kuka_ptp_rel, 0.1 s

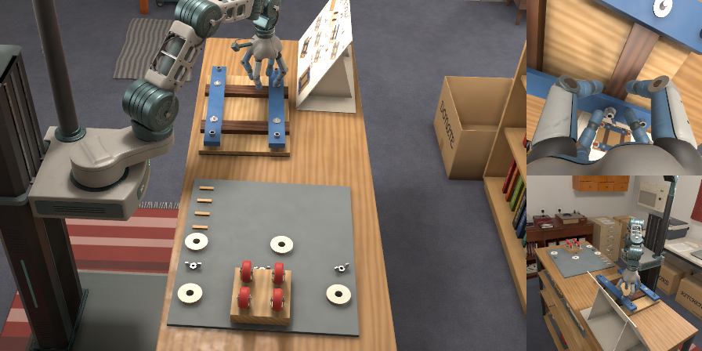R joints -33 -19 38 73 1 68 -17, 487 464 84, 1 0 -100, 36 93 0, 58, tips 0 -39 157, 38 0 157, 0 38 157, -41 0 158. Torso joints 588. Base. Camera 530 -1372 1308, -1 75 -67, 100 4 2

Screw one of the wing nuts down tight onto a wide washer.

PTP_REL {A1 -0.66, A2 0.03, A3 1.05, A4 -1.73, A5 -0.05, A6 0.58, A7 -1.05}
GRIP(57.9)
